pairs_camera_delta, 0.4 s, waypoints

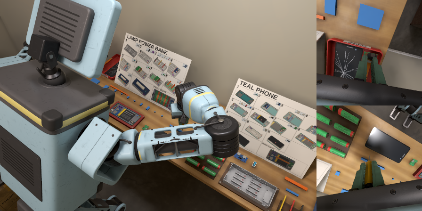R 111 84 1180, 1 66 75, -100 7 -5, 13. L -348 -241 1586, 1 67 74, -83 -41 38, 11. Base. Camera 1075, -1 -67 -75

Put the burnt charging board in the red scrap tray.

R: position x=+0 y=+0 z=+0 grip=-13 | L: position x=+7 y=-11 z=+14 rotation rx=+0.5 ry=+1.1 rz=+1.3 grip=-3 | base forward=+0 left=+0 turn_left=+0.0
